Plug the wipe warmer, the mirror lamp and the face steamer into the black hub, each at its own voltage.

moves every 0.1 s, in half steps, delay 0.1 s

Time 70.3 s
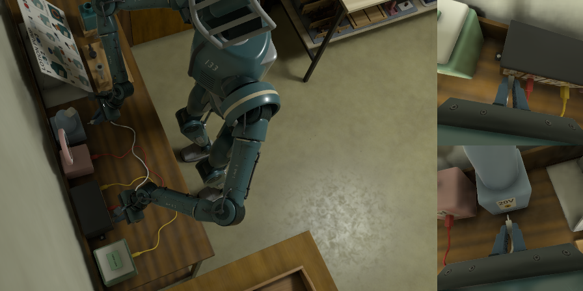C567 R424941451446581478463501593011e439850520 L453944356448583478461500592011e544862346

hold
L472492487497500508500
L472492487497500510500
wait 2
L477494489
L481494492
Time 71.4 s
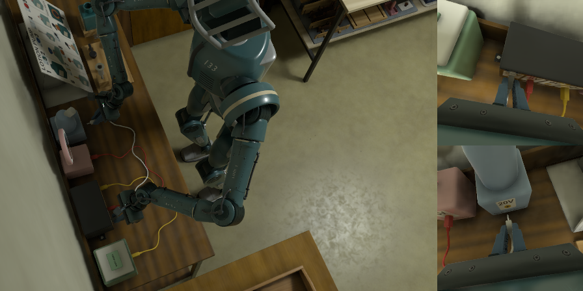C567 R423942451446581478463501593011e439850520 L453944355447582477461500592011e544863346

hold
L504498504
L504498504500500500500
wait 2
L500498500
hold
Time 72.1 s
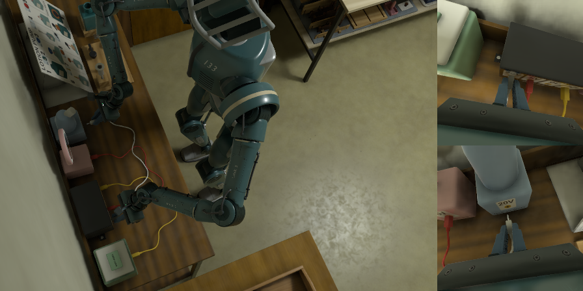C567 R423942451446582478463501593011e439850520 L453944356446581477460500592011e545863346

hold
hold
L502500500500500500516
hold
L504498502
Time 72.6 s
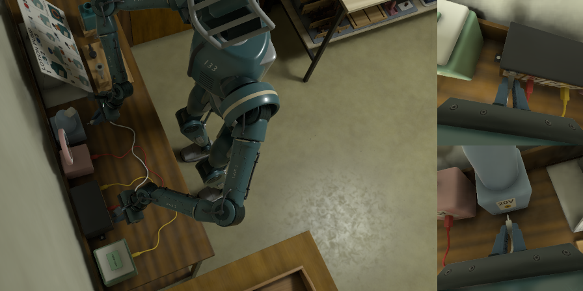C567 R423942451446581478463501593011e439850520 L453944355446581477461500592016e545863346

hold
hold
L500498500
L498494500
L500478500
